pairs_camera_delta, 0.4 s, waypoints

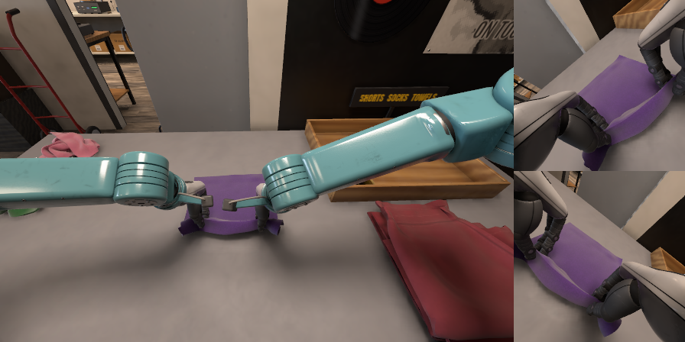R 10 121 482, -11 83 55, 0 -55 83, 4, tips 16 34 125, 21 51 126, 3 53 125. L -132 116 488, 10 83 55, 1 55 -83, 3, tips 14 -34 125, 22 -51 126, 4 -53 124. Base. Head 0 43. Camera 1280, 0 -73 -68

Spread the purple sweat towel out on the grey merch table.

R: position x=+1 y=+9 z=-21 rotation rx=-10.1 ry=+0.2 rz=-0.1 grip=-4 thumb thumb_x=+4 thumb_y=+37 thumb_z=-17 index index_x=-3 index_y=-24 index_z=-12 middle middle_x=+1 middle_y=-9 middle_z=-5 | L: position x=-1 y=+12 z=-23 rotation rx=-10.7 ry=+0.0 rz=-0.1 grip=-3 thumb thumb_x=+5 thumb_y=-35 thumb_z=-16 index index_x=-4 index_y=+23 index_z=-11 middle middle_x=+1 middle_y=+9 middle_z=-4
